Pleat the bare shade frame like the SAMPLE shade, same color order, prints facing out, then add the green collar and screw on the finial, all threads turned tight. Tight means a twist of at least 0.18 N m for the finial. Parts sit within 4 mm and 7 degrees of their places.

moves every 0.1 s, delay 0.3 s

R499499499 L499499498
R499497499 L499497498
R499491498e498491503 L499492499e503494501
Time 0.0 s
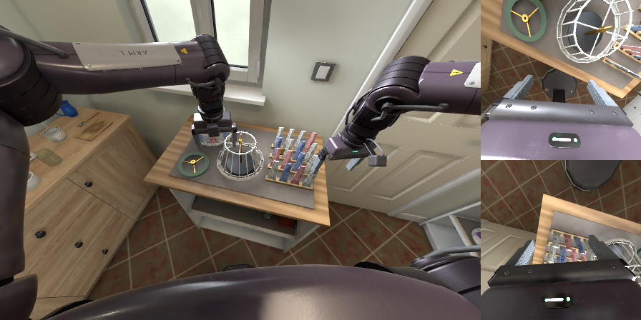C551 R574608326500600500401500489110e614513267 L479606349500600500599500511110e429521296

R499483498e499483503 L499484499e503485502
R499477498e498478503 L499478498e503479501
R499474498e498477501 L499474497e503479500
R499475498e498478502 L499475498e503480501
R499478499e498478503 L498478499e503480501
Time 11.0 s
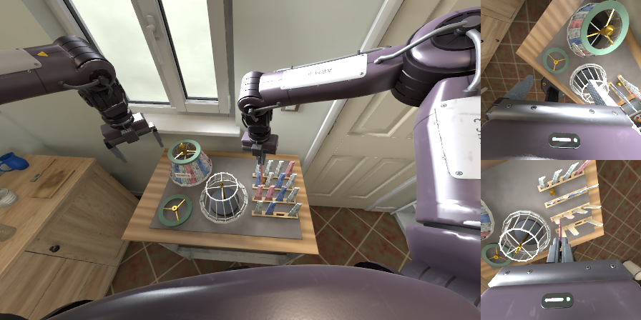C551 R515622344515599499597484482004e560523310 L417606342500600500581500558110e392521273

R480531500497484499500e469526502
R490527500499491500500e479521501
R498522500500496500500
R502519500
R504516499
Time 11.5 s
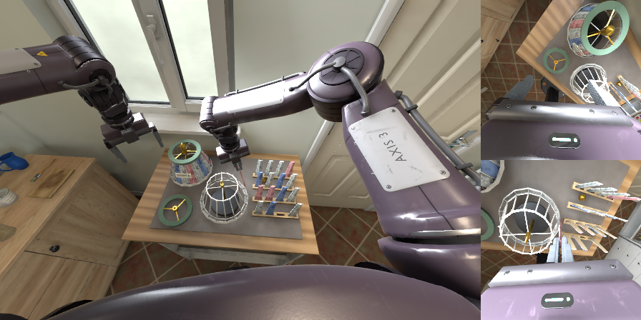C551 R498638346521598498594481529004e539535312 L418606342500600500581500558110e393521273

R504514499
R503512499
R502508499
R502503499
hold
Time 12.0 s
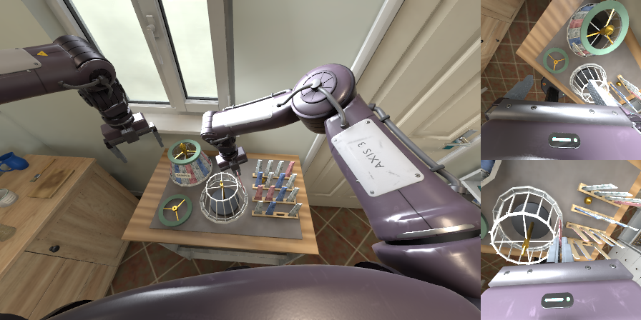C551 R498648347521598498593481531004e537541312 L417605342500600500581500558110e392521273

hold
hold
R502499499500499500500
R503499499
hold
hold
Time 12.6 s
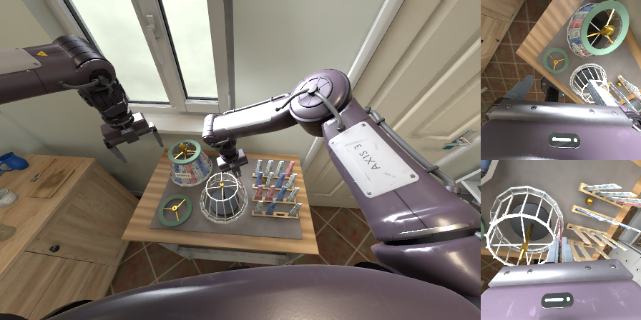C551 R498650347521598499593481532004e537541313 L417605342500600500581500558110e392521273

R502500498
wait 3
R502499497
R502500496500501500500
R503501497
R503503499
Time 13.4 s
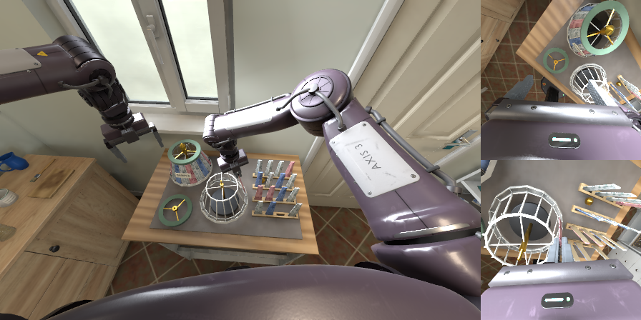C551 R499650347521598499593481532004e538541313 L417605342500600500581500558110e392521273

R502504501
R501504501501500500500
R502504496504499500500
R501505490507498499500
R499505489507499497500
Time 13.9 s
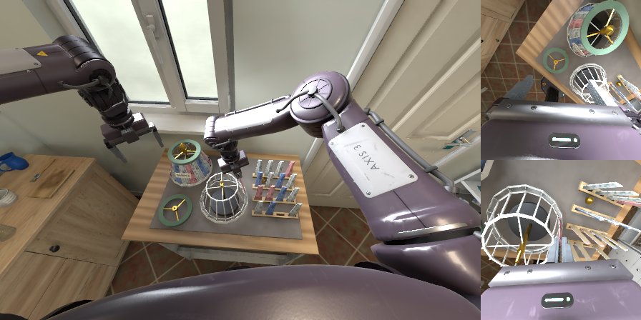C551 R499652347521598499593480531004e538543313 L417605342500600500581500558110e392521273

R496505492505500495500
R497503495503499496500
hold
hold
hold
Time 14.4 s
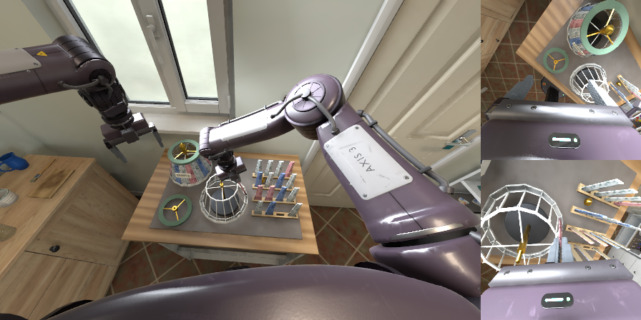C551 R498655343526596509591472531004e534543312 L417605342500600500581500558110e392521273

hold
hold
R500499498500500500516
hold
R501500499
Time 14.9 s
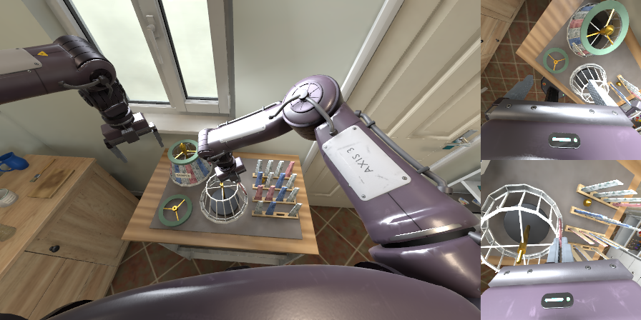C551 R498655343526596509591472531004e534543312 L418605342500600500581500558110e392521273

hold
hold
hold
R501495498
R499489498
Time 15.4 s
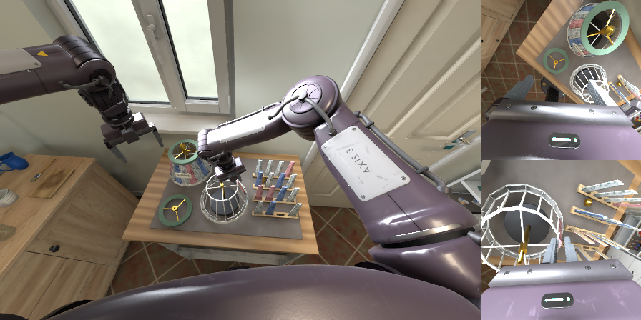C551 R498655343527596509591472531020e534543312 L418605342500600500581500558110e392521273

R502487500
R510490504
R524495510498495501500e520498505
R540501517496489502500e535502508
R550504521494481503500e547505508
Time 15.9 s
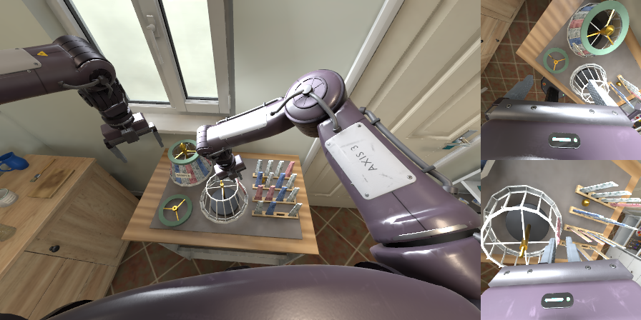C551 R499651344527596509591472531020e536540312 L418605342500600500581500558110e393521273

R554506523492473504500e553508505
R554506523491469505500e554512501
R554506523491467506500e549515498
R554505523493466506500e545513494
R554505522494465507500e539514492
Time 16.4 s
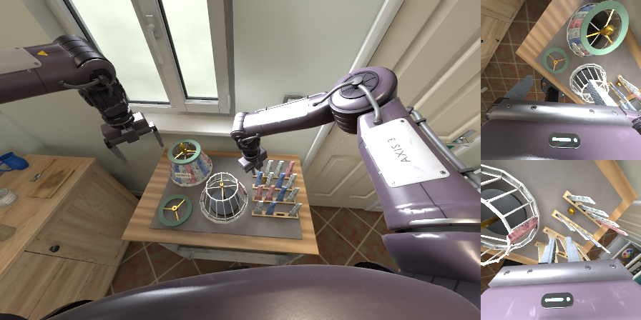C551 R524653356517598505572484567020e562543315 L417605342500600500581500558110e392521272

R553504522495467506500e530516493
R551504522496471506500e519516496
R546505519497478505500
R537505515499486503500
R527506511500492501500
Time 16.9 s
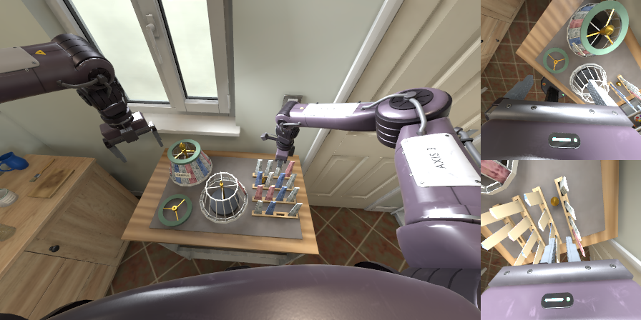C551 R553656369503600500521499598020e583550311 L417605342500600500581500558110e392521273

R517510506
R509512503501499500500
R503514500
R501510499
hold
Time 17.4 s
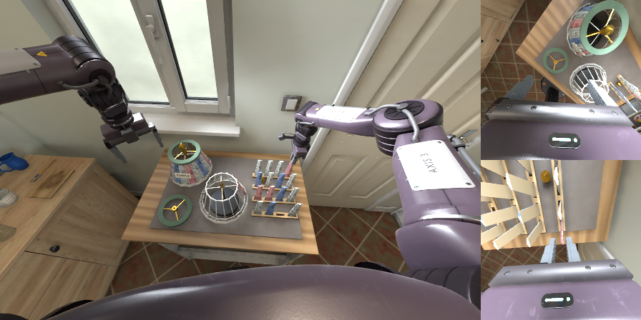C551 R567661375500600499507501600020e583554311 L417605342500600500581500558110e392521272

R500500498
hold
hold
hold
hold
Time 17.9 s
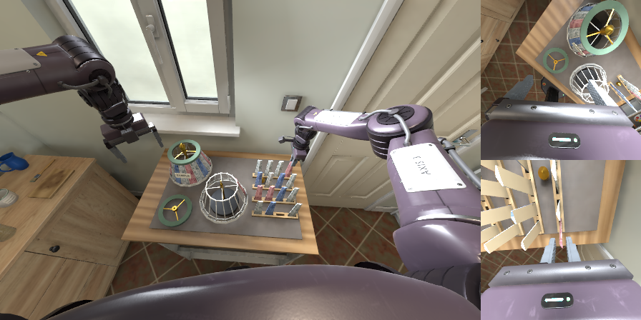C551 R567665375500600500507500600020e582556311 L417605342500600500581500558110e392521272

R499499498
hold
R499498498
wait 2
R501499498500500500480
hold
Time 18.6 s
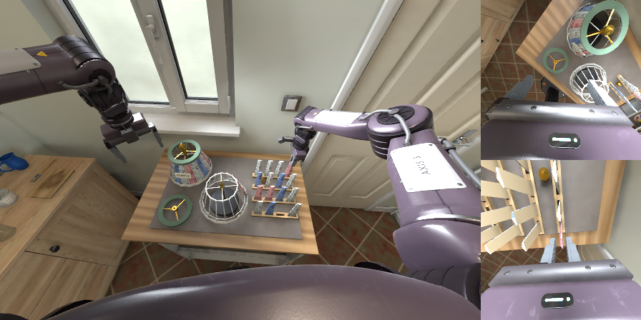C551 R567664375500600500507500600020e582556311 L417605342500600500581500558110e392521272

hold
hold
hold
hold
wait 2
R500497498
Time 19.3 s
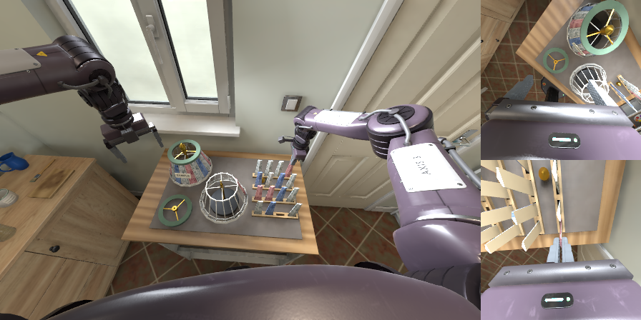C551 R567664375500600500507500600004e582556311 L417605342500600500581500558110e392521272

R500490498
R499482499
R497474504500501500500
R492470510500504500500
R479473521500513501500
R467479530501522501500
R460485525501529501500
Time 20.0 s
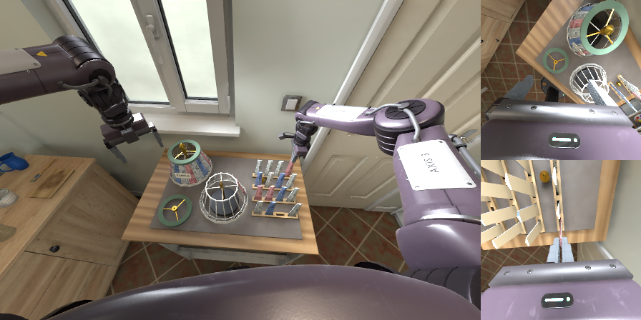C551 R566656377500600500508500600004e581551311 L417605342500600500581500558110e391521273

R458489516502534502500
R461492507502536503500
R464493499501537503500
R465494493501537503500
R465495489501537504500
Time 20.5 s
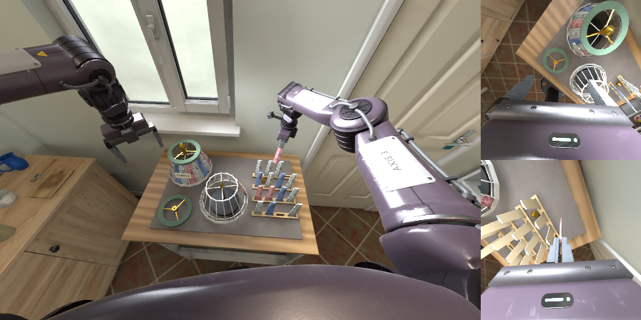C551 R547647390497600502556500583004e558557315 L417606341500600500581500558110e392521272

R466495487500537504500
R466495485500537505500
R466495482500537505500
R466494481499537505500
R466495480499536505500e497503500
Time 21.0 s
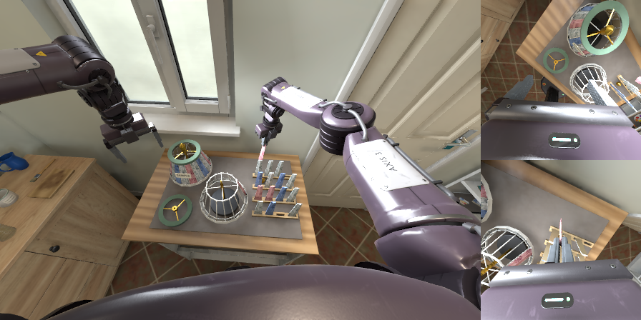C551 R526644388494600507596504527004e558558315 L417605342500600500581500558110e392521272

R466496479499537506500e498502500
R467496478498537506500e495508499
R468496477498537506500e493512499
R467497474498537506500e492512499
R466498473498536507500e490508500
